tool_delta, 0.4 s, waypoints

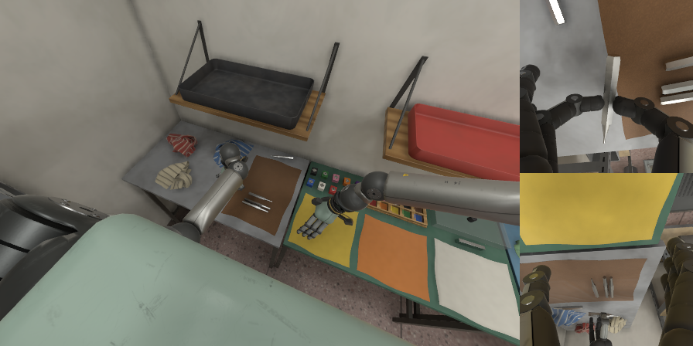R 196 698 287, -32 94 13, -39 0 -92, 126, tips 0 -75 145, 23 74 147, 0 74 147, -23 74 147. L -125 757 471, -6 100 4, 73 7 -68, 8, tips 0 16 128, 23 -79 145, 0 -10 131, -23 -89 140. Base. Head 23 54. Camera 806, 0 82 58, 100 0 0

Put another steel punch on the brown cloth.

R500500500 L514550496499504553492t500496498i500500500m500506497r500499500 B500500500 E499500
